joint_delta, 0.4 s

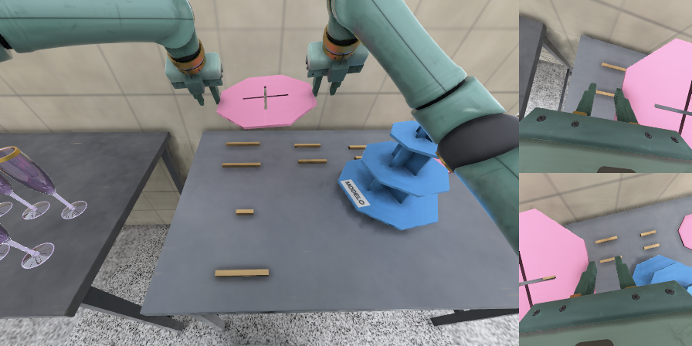R joints 96 19 -52 76 100 -137 -89, 663 -167 273, 48 -10 -87, -1 -99 10, 34. L joints 128 24 -112 78 117 -76 -103, 667 136 246, 49 -5 -87, 2 -100 7, 34. Torso joints 270. Base. Head 0 46. Camera 176 0 466, 70 0 -72, 0 -100 0

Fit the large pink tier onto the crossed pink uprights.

R591599437604648453584502 L547479534557512505573502
